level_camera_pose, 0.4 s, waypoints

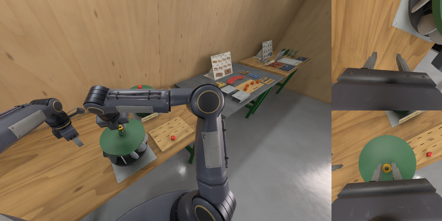R -219 410 346, -8 94 33, 97 0 25, 26. L -453 495 323, 0 100 0, 77 0 -64, 56. Base. Camera 672, 0 66 75, 100 0 0
R445602337492594533597500525026 L387624331500600500577500436056 B500500500

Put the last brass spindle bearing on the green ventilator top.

R445605337492594533597500525000
